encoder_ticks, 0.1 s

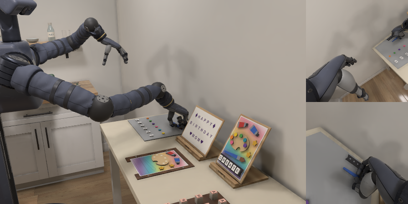R joints 63 25 -64 66 41 -61 37, 716 -172 3, 0 0 -100, 100 4 0, 0, tips 17 35 106, 19 56 108, 6 43 69, -10 40 61, -21 39 55. L joints 98 49 -71 120 72 -96 67, 498 168 280, 0 0 -100, -100 0 0, 96, tips 15 12 123, 21 -106 124, 4 -106 125, -13 -107 122, -28 -104 102. Torso joints 633. Camera 254 -1282 495, 28 91 -29, 95 -30 -4
2761,2337,1322,2793,2515,1358,2467,0,17,35,106,19,56,108,6,43,69,-10,40,61,-21,39,55,3160,2601,1240,3411,2864,954,2811,96,15,12,123,21,-106,124,4,-106,125,-13,-107,122,-28,-104,102,633

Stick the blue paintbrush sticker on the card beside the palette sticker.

2765,2349,1326,2819,2517,1341,2472,0,18,41,103,20,50,105,6,43,66,-10,40,58,-21,39,53,3161,2601,1240,3412,2865,954,2812,96,15,12,123,21,-106,124,4,-106,125,-13,-107,122,-28,-104,102,633
